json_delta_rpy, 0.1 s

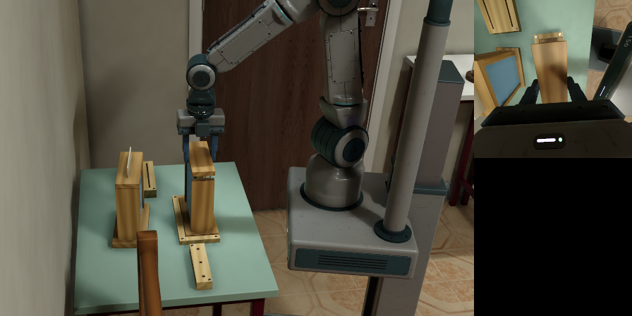R 403 44 195, 0 0 -100, -97 -24 0, 55. Camera 264 1414 993, 3 -86 -50, -100 -6 5

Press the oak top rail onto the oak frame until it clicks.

{"arm": {"position": {"x": -0.1, "y": 0.0, "z": -2.6}, "grip": 0.41}}
